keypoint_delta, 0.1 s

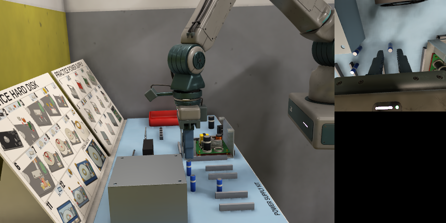R 42 292 777, 0 100 0, -3 0 100, 27. Base. Camera 369, -1 24 97, 100 3 0

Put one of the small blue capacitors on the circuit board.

R500507500 B500500500
